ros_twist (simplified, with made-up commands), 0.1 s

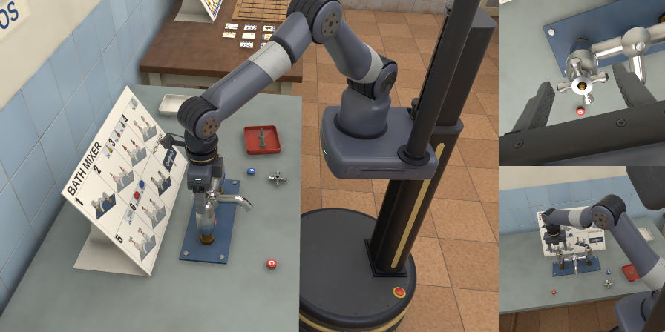R 513 378 989, 0 0 -100, -11 -99 0, 72. Base. Camera 430 1111 1732, -2 -75 -66, -100 1 2

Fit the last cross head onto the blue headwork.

twist: {linear: {x: -0.016, y: -0.015, z: 0.109}, angular: {x: 0.00, y: 0.00, z: 0.00}}
gripper: {position: 0.072}
cmd_vel: {linear: {x: 0.000, y: 0.000}, angular: {z: 0.00}}
